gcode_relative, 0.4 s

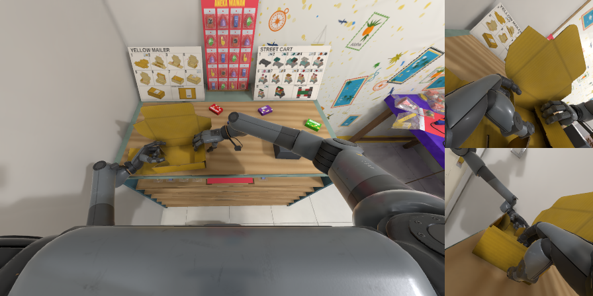R 502 97 55, -7 45 -89, -5 89 45, 48, tips 17 14 124, 26 79 125, 6 79 125, -15 79 121. L 474 284 69, 14 -99 -10, -99 -14 5, 44, tips 21 -6 124, 27 -90 125, 6 -44 75, -13 -41 66. Base. Head 0 58. Camera 118 -1 676, 53 0 -85, 0 -100 0

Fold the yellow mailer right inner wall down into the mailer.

T1 G91 G1 X-4.5 Y3.0 Z13.2 A1.6 B-2.0 C-1.1 S45.3
T1 M100 (thumb) -0.2 3.4 0.0
T1 M100 (index) 0.1 -3.5 -0.2
T1 M100 (ring) 0.0 -3.5 -0.2
T2 G91 G1 X-0.4 Y-0.3 Z-1.5 A0.0 B1.6 C0.1 S50.8
T2 M100 (thumb) -3.0 2.4 -0.4
